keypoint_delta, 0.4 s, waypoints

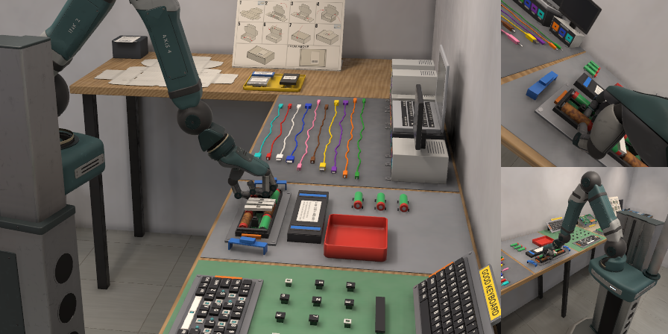R 7 669 1590, 6 100 8, 99 -4 -16, 4, tips 18 33 105, 19 61 107, 6 44 71. Base. Camera 681, 0 35 94, 100 0 0

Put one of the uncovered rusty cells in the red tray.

R502496500502499499494500501t503522487i504479486m500500496 B500500500
